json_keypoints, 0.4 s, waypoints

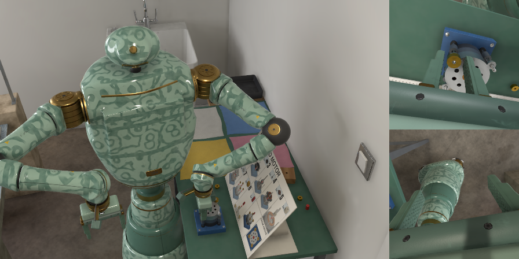R 354 -208 275, 0 1 -100, 1 -100 -1, 98. L 265 144 104, -2 -1 -100, -99 17 1, 30. Base. Camera 1215 -180 1335, -74 23 -63, 32 95 -2
{"right": {"points": [354.5, -209.3, 394.6, 353.5, -149.5, 275.1, 354.8, -267.0, 274.2]}, "left": {"points": [267.1, 145.7, 223.6, 240.4, 148.6, 104.0, 289.8, 140.1, 103.3]}, "base": [0.0, 0.0, 0.000]}

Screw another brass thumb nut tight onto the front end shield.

{"right": {"points": [354.5, -208.2, 394.7, 352.7, -149.5, 274.6, 355.5, -267.0, 274.7]}, "left": {"points": [266.8, 146.0, 224.4, 241.3, 148.6, 104.8, 287.8, 140.6, 104.0]}, "base": [0.2, 0.0, 0.000]}
